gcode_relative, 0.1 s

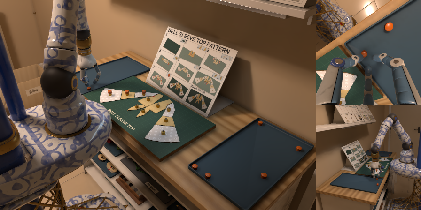R 315 327 43, 1 0 -100, 87 50 1, 28, tips 0 -23 146, 19 11 146, -19 11 146. Base. Camera -207 -798 693, 54 63 -55, 76 -65 0

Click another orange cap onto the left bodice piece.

G91 G1 X-4.6 Y-2.5 Z1.4 A0.0 B0.0 C0.0 S28.6
